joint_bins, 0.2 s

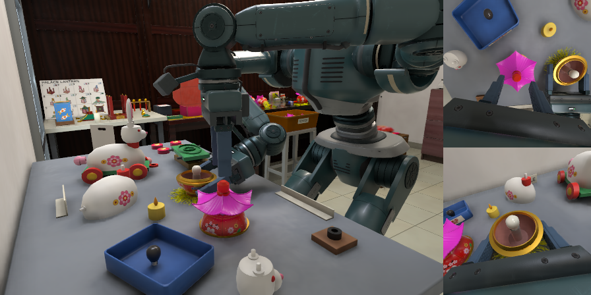R joints 91 -9 -126 88 -151 89 128, 537 45 22, 91 -15 -39, -16 -99 1, 84. L joints 98 31 -96 74 -83 90 -160, 557 186 113, 0 0 -100, -38 -93 0, 50. Torso joints 257. Base. Camera 798 576 262, -51 -82 -26, -85 53 -3

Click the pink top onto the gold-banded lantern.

128 128 128 128 128 128 128 171 126 128 127 128 127 126 128 116 128 128 128 128
